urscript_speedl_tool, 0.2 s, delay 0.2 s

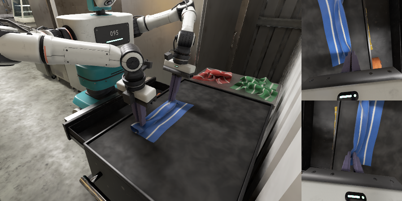R -37 395 490, 6 98 17, 79 5 -61, 9. L 98 395 661, -15 98 -9, -76 -6 65, 3. Base. Camera 1382, 0 53 85, 100 0 0

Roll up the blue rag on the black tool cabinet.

speedl(in_tool([0.004, -0.046, -0.023, 0.57, 0.00, 0.10]), a=5) # right
rq_move(245) # right
speedl(in_tool([0.005, 0.047, -0.023, -0.56, 0.00, -0.11]), a=5) # left
rq_move(244) # left
set_base([0.000, 0.000, 0.00])
